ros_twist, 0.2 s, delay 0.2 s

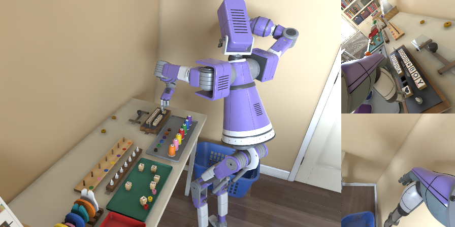R 452 -356 441, 0 0 -100, 100 0 0, 96, tips 15 -12 123, 21 106 124, 4 106 125, -13 107 122. L 473 128 77, 0 0 -100, 58 -82 0, 26, tips 15 -18 124, 15 -74 125, 6 -43 69, -10 -42 60. Base. Camera -760 1061 893, 68 -55 -48, -59 -80 8

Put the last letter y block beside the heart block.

right_twist: {linear: {x: 0.000, y: 0.000, z: 0.000}, angular: {x: 0.00, y: 0.00, z: 0.00}}
right_gripper: {position: 0.096}
right_thumb: {thumb_x: 0.000, thumb_y: 0.000, thumb_z: 0.000}
right_index: {index_x: 0.000, index_y: 0.000, index_z: 0.000}
right_middle: {middle_x: 0.000, middle_y: 0.000, middle_z: 0.000}
right_ring: {ring_x: 0.000, ring_y: 0.000, ring_z: 0.000}
left_twist: {linear: {x: -0.194, y: 0.190, z: 0.004}, angular: {x: 0.01, y: 0.02, z: -0.11}}
left_gripper: {position: 0.026}
left_thumb: {thumb_x: 0.000, thumb_y: 0.000, thumb_z: 0.000}
left_index: {index_x: 0.000, index_y: 0.000, index_z: 0.000}
left_middle: {middle_x: 0.001, middle_y: -0.004, middle_z: 0.005}
left_ring: {ring_x: 0.000, ring_y: 0.002, ring_z: 0.005}
cmd_vel: {linear: {x: 0.000, y: 0.000}, angular: {z: 0.00}}
